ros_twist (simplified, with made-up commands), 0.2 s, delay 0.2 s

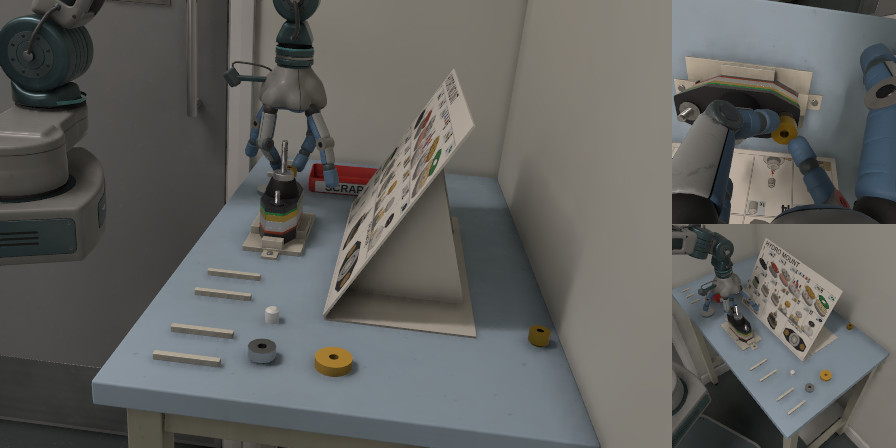R 467 28 103, 0 0 -100, 88 47 0, 19, tips 0 -19 157, 97 0 156, 0 19 157, -97 0 156. Base. Camera 188 -1010 430, 31 88 -37, 95 -31 7

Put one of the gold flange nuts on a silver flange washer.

twist: {linear: {x: 0.000, y: 0.000, z: 0.000}, angular: {x: 0.00, y: 0.00, z: -0.41}}
gripper: {position: 0.004}
thumb: {thumb_x: 0.000, thumb_y: 0.000, thumb_z: 0.000}
index: {index_x: 0.000, index_y: 0.000, index_z: 0.000}
middle: {middle_x: 0.000, middle_y: 0.000, middle_z: 0.000}
ring: {ring_x: 0.000, ring_y: 0.000, ring_z: 0.000}
cmd_vel: {linear: {x: 0.000, y: 0.000}, angular: {z: 0.00}}
